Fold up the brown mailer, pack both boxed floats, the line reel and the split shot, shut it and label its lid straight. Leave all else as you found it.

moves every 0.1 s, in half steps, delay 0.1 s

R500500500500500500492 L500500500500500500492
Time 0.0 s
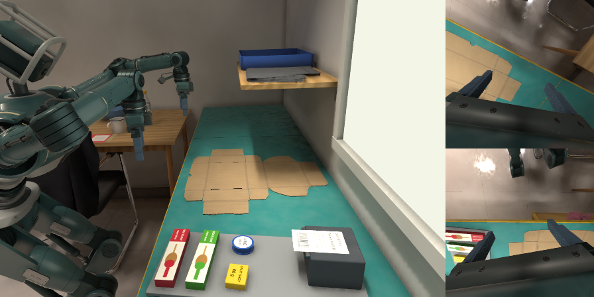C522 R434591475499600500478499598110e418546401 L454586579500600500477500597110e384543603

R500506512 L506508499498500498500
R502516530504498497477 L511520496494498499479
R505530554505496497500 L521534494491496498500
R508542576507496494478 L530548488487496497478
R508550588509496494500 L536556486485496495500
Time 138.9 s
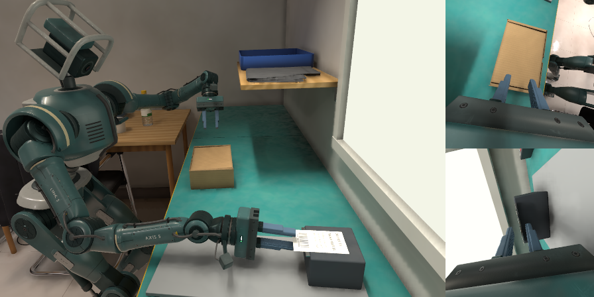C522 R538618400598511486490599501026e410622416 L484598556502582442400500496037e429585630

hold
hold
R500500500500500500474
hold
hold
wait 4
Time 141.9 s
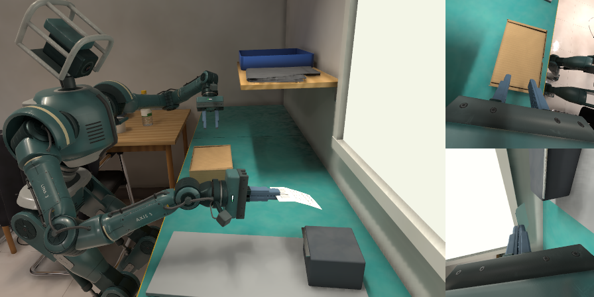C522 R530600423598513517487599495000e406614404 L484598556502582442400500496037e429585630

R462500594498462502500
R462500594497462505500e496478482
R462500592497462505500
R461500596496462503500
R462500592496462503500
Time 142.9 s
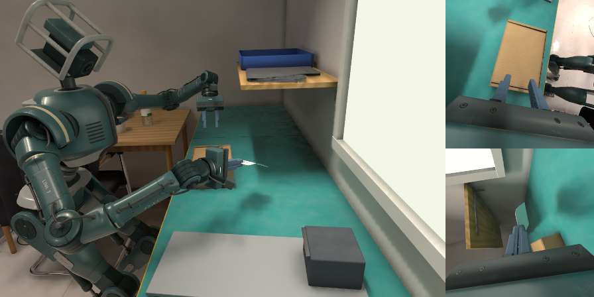C522 R509600474562520576490598482000e408610403 L484598556502582442400500496037e429585630

R460508590498462502500
R459508588496464503500
R457506589496462503500
R457506587497462505500
R457508587497462505500
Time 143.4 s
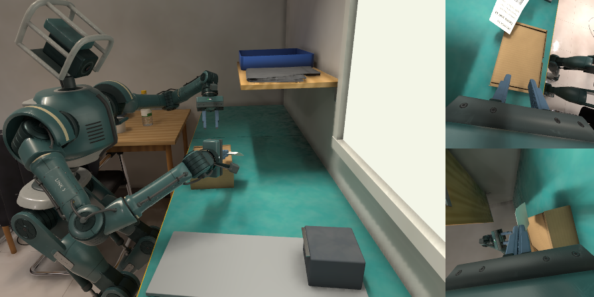C522 R497602499531523592496597477000e416613412 L484598556502582442400500496037e429585630

R456506585496464503500e538494545
R458506582496466503500e537490548
R467504568498472502500e530492545
R477504546498480502500
R486504523498488502500
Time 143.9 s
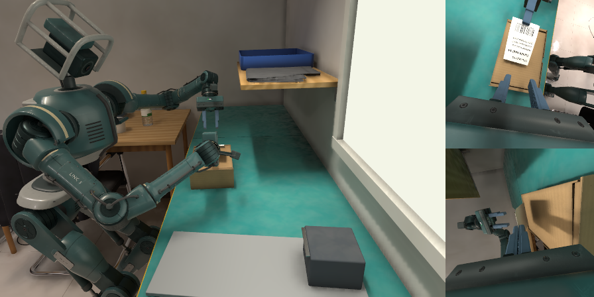C522 R486603520500526597501597474000e425612425 L484598556502582442400500496037e429585630

R495500507500496500500
hold
hold
hold
hold
R502498498
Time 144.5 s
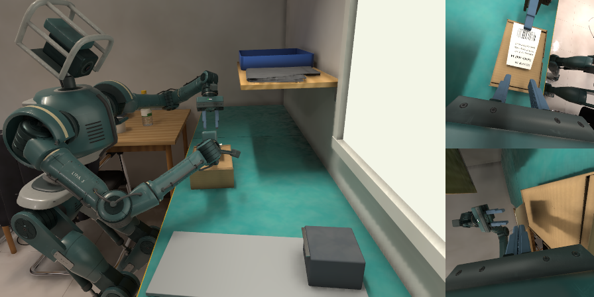C522 R485604522497526596501597474000e427611428 L484598556502582442400500496037e429585630

hold
hold
hold
R500516500 L500508482
R498532498 L502514459
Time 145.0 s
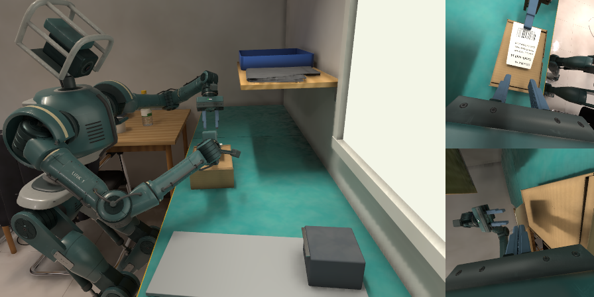C522 R485604521497526596501597474000e427611428 L484598555502582442400500496037e429585630

R496540499 L502524432
R494538499 L504530420
R494538499 L502534424
R496534499 L502538440
R498520498 L500546463
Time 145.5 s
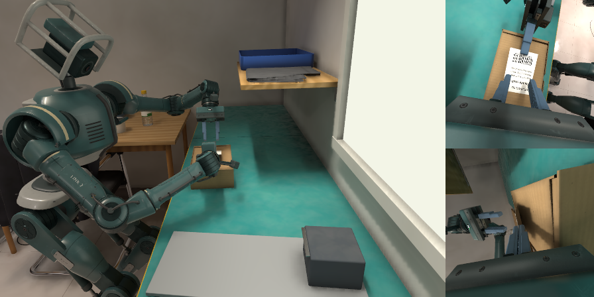C522 R484614521497526597501597474000e423616428 L485606537502582443400500497037e437589622

R500506500 L501548484
L501542494
L500532498
R500500500 L499522506
L499516516
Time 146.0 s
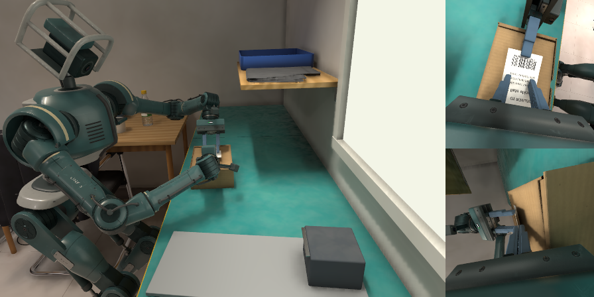C522 R484616521497526597501597474000e423617428 L485616533502582443400500497037e437594619

L499510527
L499510535
L500510539
L499508527
L499508516
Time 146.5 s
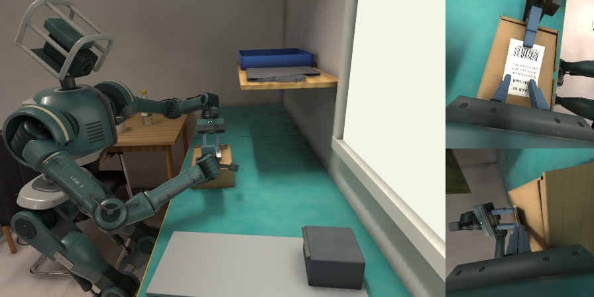C522 R483616521497526597501597474000e423617429 L484618539503581441400501497037e433594623

hold
hold
hold
R502496500500500500513
R502492500
R502494481
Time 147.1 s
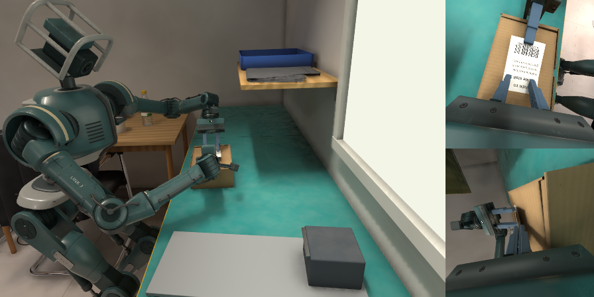C522 R483615522497526597501597474000e423617429 L484618540503581442400501497037e433594624

R502496461
R503496446e489494466
R501500447e489492466 L500506500
R500508463 L501486475
R500516482 L502468449
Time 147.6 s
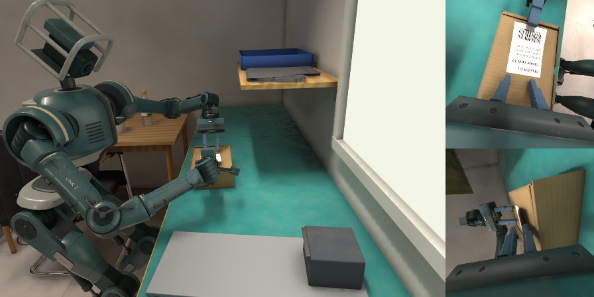C522 R484615512497526597501597474013e421616423 L484618540503582442400501496037e433594624

R500514492 L502472424
R500510498 L502490412e549500443
L504508422
L503516444
L500522471
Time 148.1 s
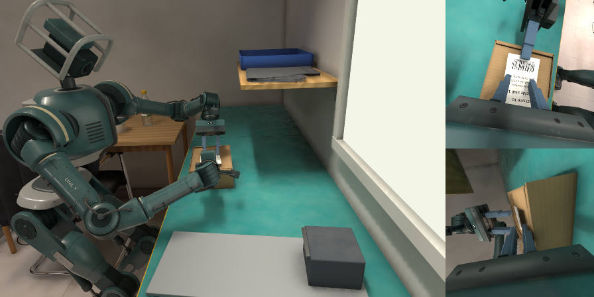C522 R484616510497525597502597475012e420617422 L485614520502582443400500497037e444594611

L500526492
L502520508
L500512520
L499510535
L500510547
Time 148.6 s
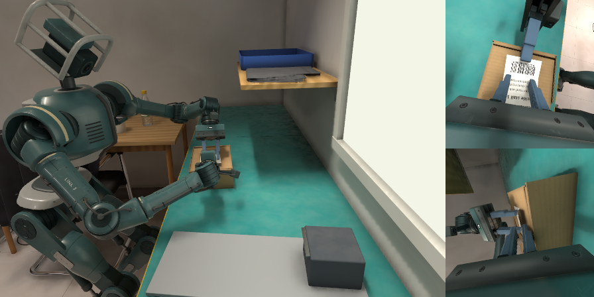C522 R484616510497525597502597475012e420617422 L485618520503581442400501497037e444596610

L499510553
L499510555
L499510553
L500510551
L501510533
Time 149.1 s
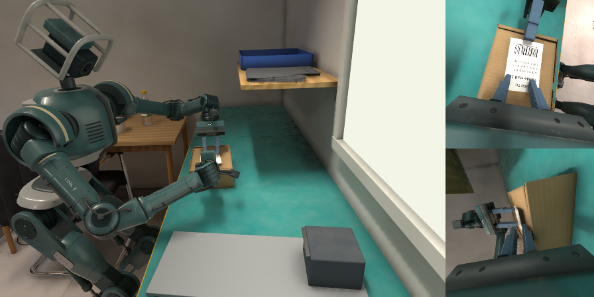C522 R484616510497525597502597475012e420617422 L485618532503581442400501497037e438595619

hold
L499510506
hold
hold
R500504492
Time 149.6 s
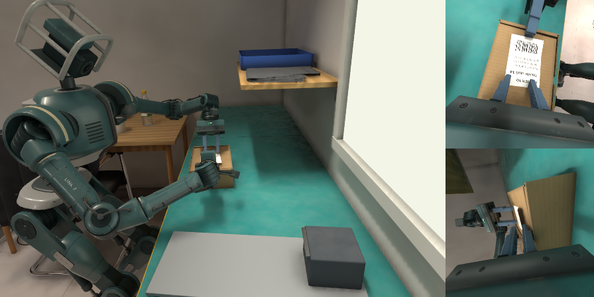C522 R484616510497525597502597475012e420617422 L485618535503581442400501497037e436595621

R501500485
R503500483
R503500483 L500506500
R501504487498498500500 L499486478
R500510492 L499468447
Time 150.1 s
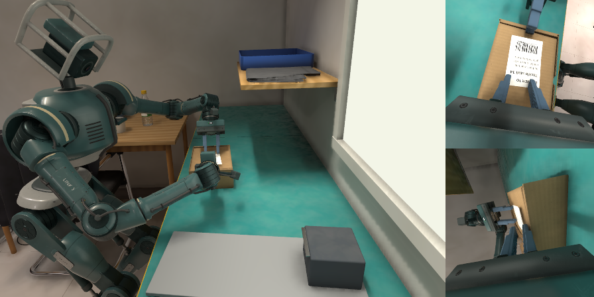C522 R484616506497526597501597474013e419616421 L485618534503582442400501496037e436595621

L502470420
R501510496 L504488409
L504502411500498500500
L503510426
L501520457
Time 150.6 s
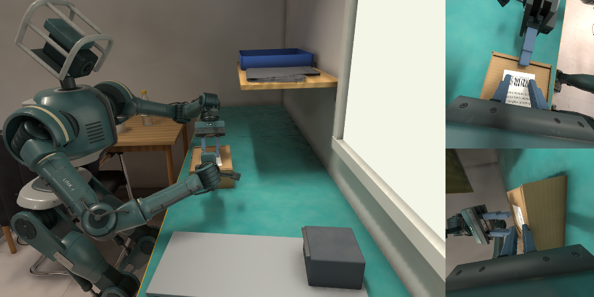C522 R484616506496525597502597475012e419616421 L485613512502582443400500496037e447595606

L501528485
L500524502
L500516508
L500508520e490496520
L500510537
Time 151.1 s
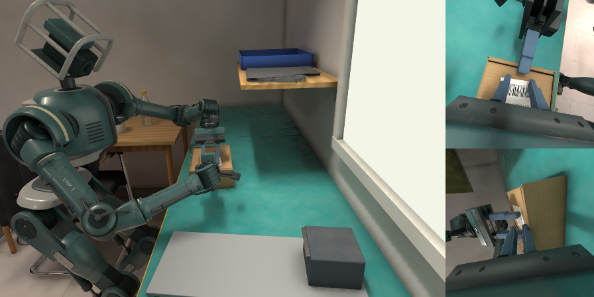C522 R484616506496525597502597475012e419616421 L485618510503581442400501496037e448598602

L500510547
L498510549
L500510549
L500510547
L499510533
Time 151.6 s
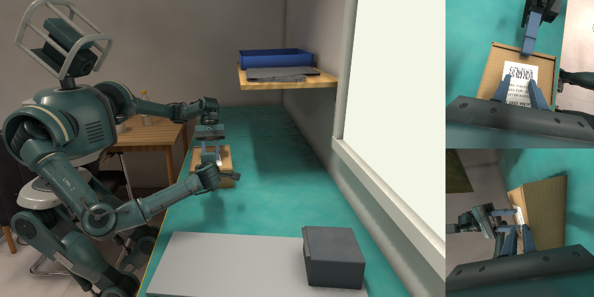C522 R484616506496525597502597475012e419616421 L485618519503581441400501496037e444597611

hold
hold
L501510506
R501506496498500500508 L501506506
R501492496 L502488508
R500474492496502501517 L499468515
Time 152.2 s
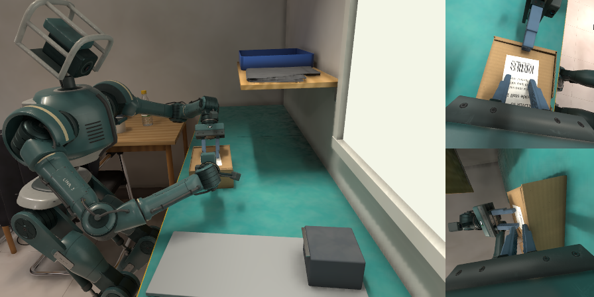C522 R484616506496525597502597476013e419616421 L485618523503581442400501496037e442596613

R501456473 L487452533
R501442455500500500510 L473452559500500500505
R502446440 L465462577
R502456430500500500508e495472464 L460476584500500502506
R503460426e495470464 L459482586
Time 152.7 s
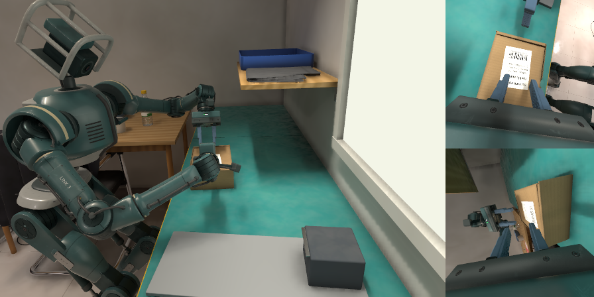C522 R484604497497526597502597474039e419611415 L480607535503582442400501495042e436591622

R503462428500500500504 L459482586500502500504
R502470440 L459482586
R502480459 L460484584
R502490479 L469486568
L478490550502500502500
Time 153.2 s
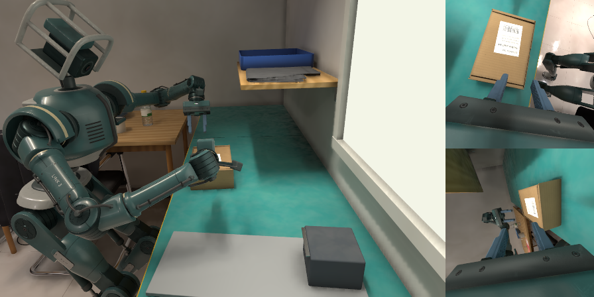C522 R485596481497526597501597474051e418605408 L470603556503581442400501496049e415581639

R500500500 L487496525
hold
hold
hold
hold
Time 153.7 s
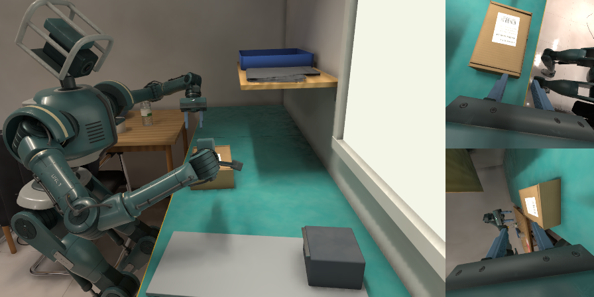C522 R485595479497526597502597474051e418605408 L465601565502582443400500496049e408576642

hold
hold
hold
hold
hold
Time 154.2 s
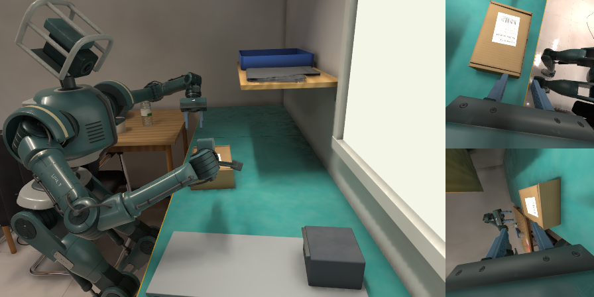C522 R485595479497526597501597474051e418605408 L466601565502582443400500496049e408576642

hold
hold
hold
hold
hold
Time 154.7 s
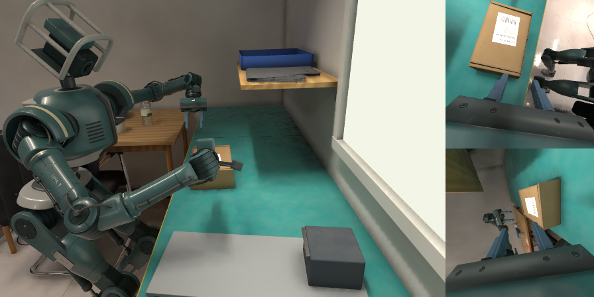C522 R485595479497526597501597474051e418605408 L466601565502582443400500496049e408576642

done
